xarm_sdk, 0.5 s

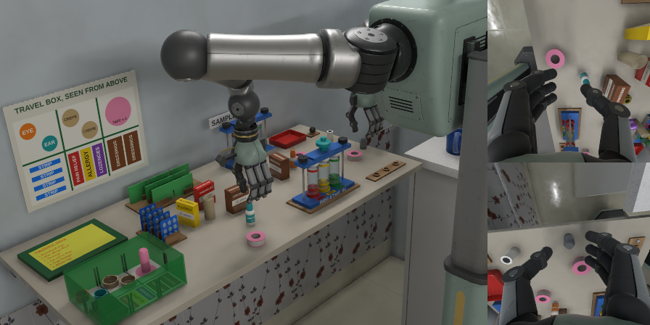R 504 -343 971, -5 0 -100, -100 1 5, 53, tips 0 -36 145, 23 34 146, 0 35 146, -23 34 146. L 389 280 1034, 0 0 -100, 99 -10 0, 39, tips 0 28 145, 23 -27 146, 0 -28 146, -23 -27 147. Base. Camera -643 1193 1759, 68 -59 -42, -68 -73 -6
right.set_servo_cartesian([504.0, -343.0, 970.7, 177.0, 0.2, -90.8])
right.set_gripper_position(358)
right.move_thumb(0.0, -35.9, 144.7)
right.move_index(23.0, 34.1, 146.5)
right.move_middle(0.0, 34.9, 146.4)
right.move_ring(-23.0, 33.8, 146.0)
left.set_servo_cartesian([389.2, 279.9, 1033.6, -179.9, 0.2, 84.1])
left.set_gripper_position(260)
left.move_thumb(0.0, 28.5, 145.1)
left.move_index(23.0, -26.9, 146.5)
left.move_middle(0.0, -27.8, 146.2)
left.move_ring(-23.0, -26.7, 147.0)
base.move(0.0, 0.0, 0.0)

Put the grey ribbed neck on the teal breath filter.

right.set_servo_cartesian([503.4, -338.2, 965.9, 177.0, 0.2, -90.8])
right.set_gripper_position(314)
right.move_thumb(0.0, -31.9, 144.7)
right.move_index(23.0, 30.1, 146.5)
right.move_middle(0.0, 29.9, 146.4)
right.move_ring(-23.0, 30.3, 146.1)
left.set_servo_cartesian([389.1, 280.0, 1033.6, -179.9, 0.2, 84.1])
left.set_gripper_position(259)
left.move_thumb(0.0, 29.1, 144.7)
left.move_middle(0.0, -28.3, 146.1)
left.move_ring(-23.0, -26.6, 147.0)
base.move(0.0, 0.1, 0.0)
